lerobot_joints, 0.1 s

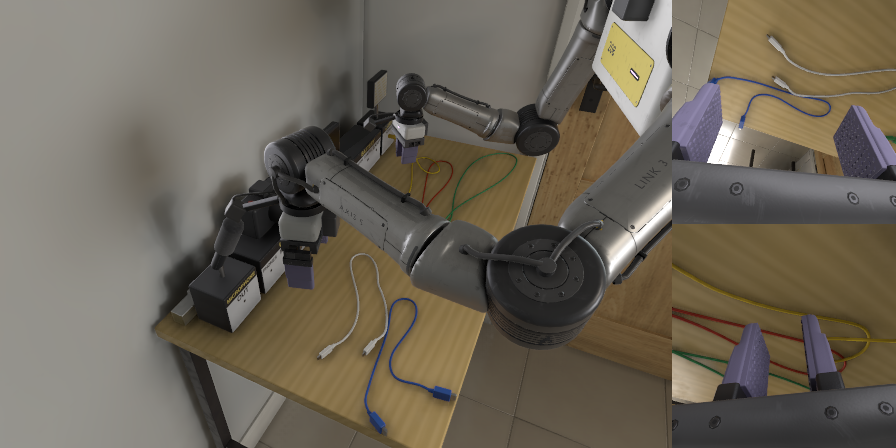R joints 8 9 -4 105 10 -112 -18, 432 -265 868, 1 0 -100, 42 -91 1, 30. L joints 54 45 -56 90 65 -97 36, 558 311 1007, 0 0 -100, 0 -100 0, 94. Torso joints 531. Base. Camera 413 824 1493, 15 -77 -62, -98 -17 -2
{"right_j1.pos": 7.6, "right_j2.pos": 9.4, "right_j3.pos": -3.6, "right_j4.pos": 105.4, "right_j5.pos": 10.3, "right_j6.pos": -111.9, "right_j7.pos": -18.4, "right_grip.pos": 32, "left_j1.pos": 53.9, "left_j2.pos": 44.8, "left_j3.pos": -55.6, "left_j4.pos": 90.2, "left_j5.pos": 65.1, "left_j6.pos": -96.6, "left_j7.pos": 36.2, "left_grip.pos": 100, "t1.pos": 531.5, "forward.pos": 0.0, "left.pos": 0.0, "turn_left.pos": 0.0}

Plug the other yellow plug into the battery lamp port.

{"right_j1.pos": 9.6, "right_j2.pos": 9.0, "right_j3.pos": -9.1, "right_j4.pos": 103.8, "right_j5.pos": 10.8, "right_j6.pos": -111.4, "right_j7.pos": -22.6, "right_grip.pos": 32, "left_j1.pos": 53.9, "left_j2.pos": 44.8, "left_j3.pos": -55.6, "left_j4.pos": 90.2, "left_j5.pos": 65.1, "left_j6.pos": -96.6, "left_j7.pos": 36.3, "left_grip.pos": 100, "t1.pos": 531.5, "forward.pos": -0.1, "left.pos": 0.0, "turn_left.pos": 0.0}
